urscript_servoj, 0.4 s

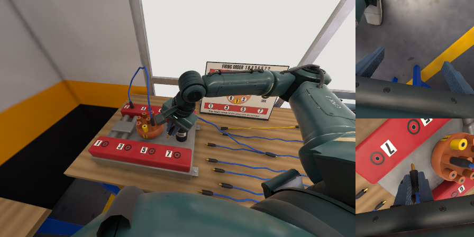R joints 91 48 -88 127 81 -77 133, 397 -110 977, 23 21 -95, 76 58 31, 14. L joints 4 45 -97 60 -2 -13 96, 54 376 425, -1 -2 -100, 1 100 -2, 110. Torso joints 386. Base. Head -20 43. Camera 107 -28 1320, 69 -25 -68, -34 -94 0
servoj([1.5844, 0.8304, -1.5362, 2.2149, 1.4087, -1.3506, 2.3208]) # right
rq_move(222) # right
servoj([0.0679, 0.7853, -1.6851, 1.0390, -0.0279, -0.2354, 1.6689]) # left
rq_move(0) # left
set_torso([0.386])
set_base([0.000, 0.000, 0.0000])
set_head([-0.3496, 0.7503])

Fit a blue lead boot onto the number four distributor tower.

servoj([1.7311, 0.3421, -1.6444, 1.9866, 1.2284, -1.5495, 2.2504]) # right
rq_move(255) # right
servoj([0.0659, 0.7812, -1.6828, 1.0329, -0.0299, -0.2337, 1.6698]) # left
set_torso([0.387])
